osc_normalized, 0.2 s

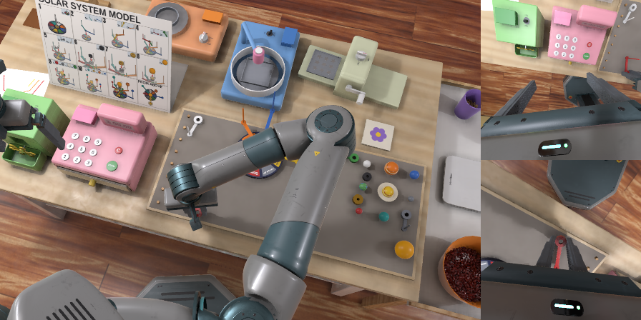R 387 -113 41, 0 0 -100, -6 100 0, 28. L 493 248 304, 0 0 -100, 0 -100 0, 128. Base. Camera 83 -232 1177, 37 -1 -93, -4 -100 -1

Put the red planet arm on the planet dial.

[0.013, -0.010, 0.351, 0.002, -0.003, -0.073, 1.00, 0.000, 0.000, 0.000, 0.000, 0.000, 0.000, -1.00, 0.000, 0.000, 0.000]
